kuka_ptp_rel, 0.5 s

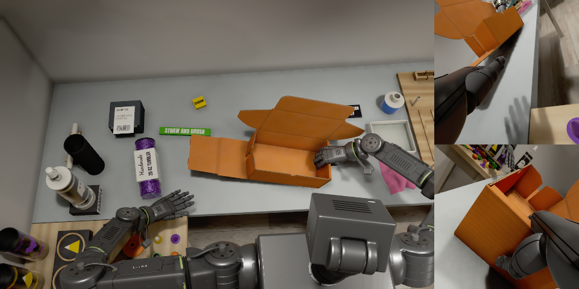R joints 43 50 -70 87 121 -50 -84, 451 -143 819, -1 30 -95, 2 95 30, 4, tips 11 30 103, 19 47 105, 3 47 104, -10 46 102, -25 46 91. L joints 49 101 -98 111 161 -31 -115, 292 380 854, 9 -17 -98, -52 84 -19, 23, tips 47 -87 63, 22 -117 86, 3 -129 86, -15 -121 82, -34 -105 70. Torso joints 752. Base. Camera -39 188 2113, 42 3 -91, -4 -100 -5

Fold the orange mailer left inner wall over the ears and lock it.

R: PTP_REL {A1 -1.79, A2 0.01, A3 1.78, A4 -0.89, A5 2.46, A6 -0.55, A7 -2.96}
R: GRIP(0.0)
R: SET_index({index_x -0.6, index_y -4.4, index_z -2.9})
L: PTP_REL {A1 -0.02, A2 -0.05, A3 0.03, A4 -0.05, A5 -0.02, A6 -0.01, A7 0.05}
L: GRIP(24.2)
L: SET_index({index_x -0.1, index_y -1.4, index_z -1.4})
L: SET_middle({middle_x 0.0, middle_y 1.2, middle_z 1.6})
